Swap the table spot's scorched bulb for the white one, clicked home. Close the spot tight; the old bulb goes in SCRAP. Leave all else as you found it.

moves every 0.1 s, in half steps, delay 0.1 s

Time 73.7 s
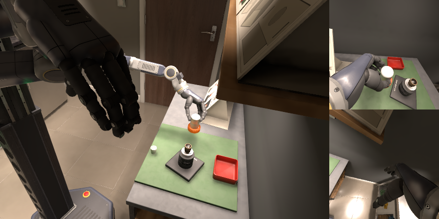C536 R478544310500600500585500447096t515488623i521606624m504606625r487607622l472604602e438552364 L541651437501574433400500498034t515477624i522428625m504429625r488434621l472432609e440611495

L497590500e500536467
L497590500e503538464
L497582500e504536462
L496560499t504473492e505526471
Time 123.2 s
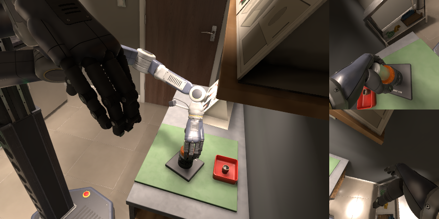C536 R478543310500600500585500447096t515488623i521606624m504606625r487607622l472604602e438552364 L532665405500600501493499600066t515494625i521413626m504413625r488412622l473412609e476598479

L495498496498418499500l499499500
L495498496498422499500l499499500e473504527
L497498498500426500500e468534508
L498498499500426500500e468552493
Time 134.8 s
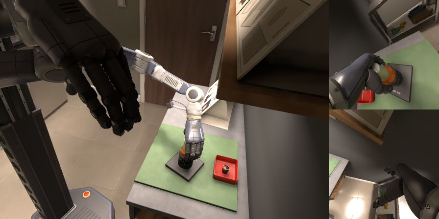C536 R478543310500600500585500447096t515488623i521606624m504606625r487607622l472604602e438552364 L532665405500600501482499598066t515494624i521412626m504413625r488412622l473411609e473601480

L495500496499418502500l500499500e467508530
L496498499498422499500e458544508
L496498499500422500500e459558494
L499498502500422500500
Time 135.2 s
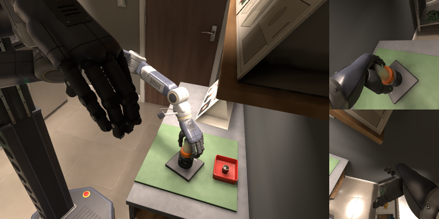C536 R478544310499600500585500447096t515488623i521606624m504606625r487607622l472604602e438552364 L532665404499600500430499571066t515494624i521412626m504413625r488412622l472410609e465608483

L500498500501420498500
L500498500501410498500
L500500500501400498500
L499500502502394501500e516538418
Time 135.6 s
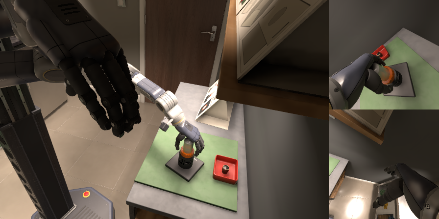C536 R478544310500600500585500447096t515488623i521606624m504606625r487607622l472604602e438552364 L532665404500600499401500513066t515494624i521412626m504413625r488412622l472410609e460620473

L496500502502392501500
L496500502503392500500e546504406
L497502500503392500500t500498500i500501500m500502500r500501500l500501500
L497500500502392501500t500490500i500509500m500505500r500509500l500505500
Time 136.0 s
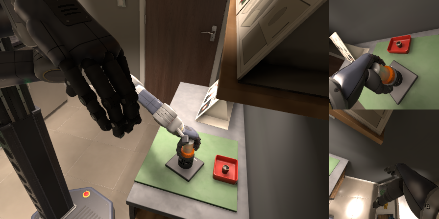C536 R478544310500600500585500447096t515488623i521606624m504606625r487607622l472604602e438552364 L533665404501600499422500437066t515494624i521413626m504413625r488412622l473411609e468622454

L496500499502394501500t500495500i500510500r500505500l500505500e548476403
L494498498502426501500t500496500i500504500m500505500r500504499l500505500
L494496498502470501500t500502500i500499500m500505500r500503500l500505500
Lt500496500i500503500m500501500r500505500l500505500
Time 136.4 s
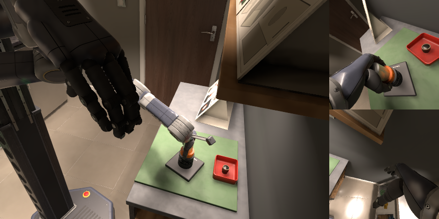C536 R479544310499600500585500447096t515488623i521606624m504606625r487607622l472604602e438552364 L533665404500600500466500406056t515489625i521418626m504418626r488419622l473418609e474619440

L494498501500504500500t501489499i500507499m500502499
L496498499500536500500t501484498i500510499m500503499
L497498500500576500500m500504499
L497498500500600500500t500485498i499512499m500506499r500502500l500503500e463516586
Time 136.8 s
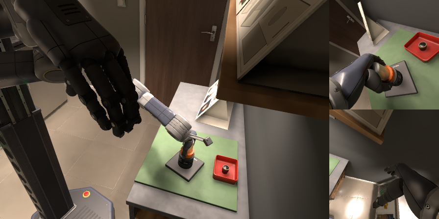C536 R478544310500600500585500447096t515488623i521606624m504606625r487607622l472604602e438552364 L532665404500600500449500414053t516486624i521418625m504418625r488423622l473421609e473620443

L497498500500606500500
L497498500500608500500e457502591
L497498500500608500500t500485498i500511499
L497498498500606500500e473478586
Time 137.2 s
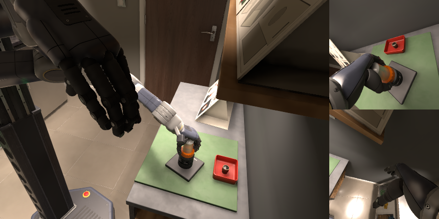C536 R478544310500600500585500447096t515488623i521606624m504606625r487607622l472604602e438552364 L532666405499600501401500487052t516486624i521419626m503419625r488425622l472424609e462622466

L497498498498606499500
L496498499499600502500e510442569
L496498499499590502500
L497498498500584500500
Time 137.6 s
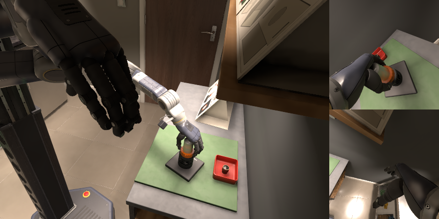C536 R478544310499600500585500447096t515488623i521606624m504606625r487607622l472604602e438552364 L532666405499600501419499558052t514486624i521419626m503419625r488425622l472424609e463611481

L498498499500580500500
L498498499500578500500
L498498499499578502500
L497498498499584502500
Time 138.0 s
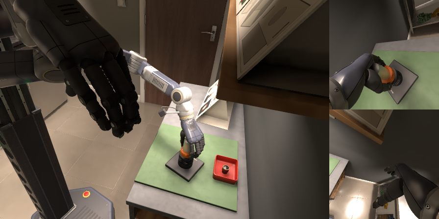C536 R478544310500600500585500447096t515488623i521606624m504606625r487607622l472604602e438552364 L532666405500600501465499594052t515487624i521419626m503419625r488425622l472424609e470604481

L497498498498590499500
L497498498498598499500
L497498498500604500500e572464412
L495498496500606500500
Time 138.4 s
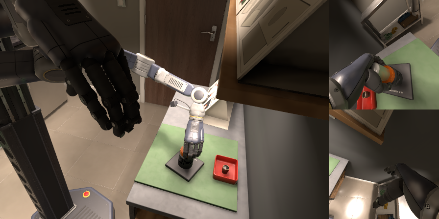C536 R478544310500600500585500447096t515488623i521606624m504606625r487607622l472604602e438552364 L532666405500600501535500594052t516487624i521419626m503420625r488425622l472424609e482600467

L494498498500602500500
L494496498500568500500t495484498m501503500
L496496499500528500500t491483498
hold
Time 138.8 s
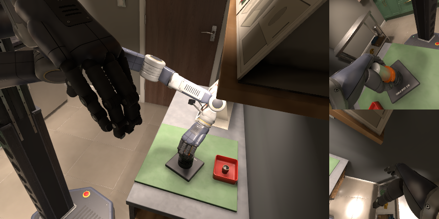C536 R479544310499600500585500447096t515488623i521606624m504606625r487607622l472604602e438552364 L532666404500600500575500566051t522487625i521420626m503421625r488425622l472424609e489595452

L496498499t488484497
Lt493488498i500508499
Lt497495500i500503500m500501500
L497498498501500498500t501501500i500499500m499500500r500499500l500499500
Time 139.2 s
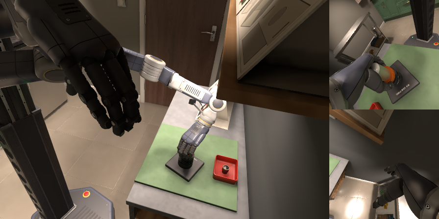C536 R478543310500600500585500447096t515488623i521606624m504606625r487607622l472604602e438552364 L532666405499600500576501565052t521487625i520420625m503420625r488425622l472424609e489595451

L497498498501498498500t500502500i500498500m500498500r500498500l500498500
L496498499501496498500t500502500i500496500m500497500r500496500l500496500
L496492502501488498500t499503500i500495500m500495500r500495500l500495500
L496484502500478500500t496510500i500489500m500489500r500484500l500487499e494498531
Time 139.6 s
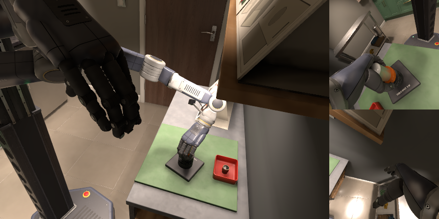C536 R478544310500600500585500447096t515488623i521606624m504606625r487607622l472604602e438552364 L532665404500600500574500567058t522491625i521417626m503418625r488422622l472421609e489595451

L496472502500460500500t494512500i500490500m501489500r500484500l500487498e482502555
L496462505501442498500t495503500i500498500m501497500r500494499l501496500e474504576
L496452505500434500500t497505500i500494500m501493500r500493499l500494498e465504580
L496444502500432503500t498512499i500490500m500486500r500487500l500489495e466500570
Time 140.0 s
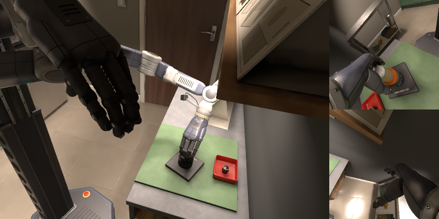C536 R478544310499600500585500447096t515488623i521606624m504606625r487607622l472604602e438552364 L532658405500600501541500591078t516500625i521407626m504408626r488407621l473408608e483596468

L498436499499430507500t499512498i500490499r500488500l499488494e467494561
L497430500500430510500i500493498r500493500l500492496e474484553
L495432509499434512500r500497500l500497499e473482550
L493438522497436513500l500499500e471482551
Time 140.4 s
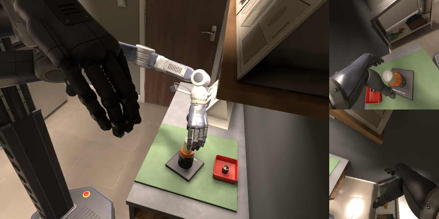C536 R478544310499600500585500447096t515488623i521606624m504606625r487607622l472604602e438552364 L532645405495600499496500600096t515511623i521396624m504394626r488395622l472396602e478594479

L487448549494440518500r500499500e456488557
L481460576488444521500e440498560
L478466592486448522500e429504558
L478470597486450522500e425504553
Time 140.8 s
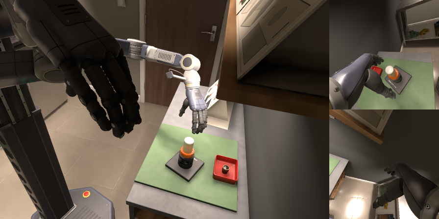C536 R478544310499600500585500447096t515488623i521606624m504606625r487607622l472604602e438552364 L529635418484598488453503588096t515512623i521395624m504394626r488393622l472397603e467591492

L476472596486450522500e426502546
L477474591486454522500e430502537
L481478569489464517500
L487484546493476512500
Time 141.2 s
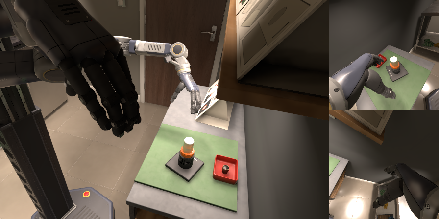C536 R478544310500600500585500447096t515488623i521606624m504606625r487607622l472604602e438552364 L525629438476592470425502566096t515512623i521395624m504394626r488393622l472397603e450592502

L493492522498488506500
hold
hold
hold
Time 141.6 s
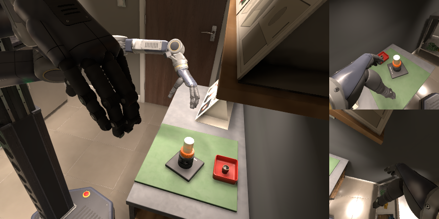C536 R478544310500600500585500447096t515488623i521606624m504606625r487607622l472604602e438552364 L524627441475591466419500559096t515512623i521395624m504394626r488393622l472397603e445592505

hold
hold
hold
hold
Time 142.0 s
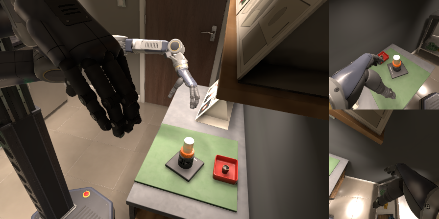C536 R478544310500600500585500447096t515488623i521606624m504606625r487607622l472604602e438552364 L523627442475591466420500559096t515512623i521395624m504394626r488393622l472397603e445592505

hold
hold
hold
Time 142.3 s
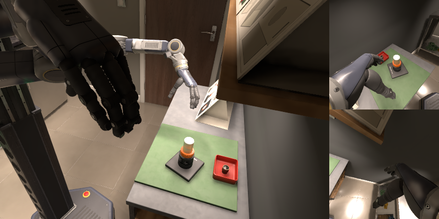C536 R478544310500600500585500447096t515488623i521606624m504606625r487607622l472604602e438552364 L524627442475591466420500560096t515512623i521395624m504394626r488393622l472397603e445592505

hold
hold
hold
hold
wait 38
done
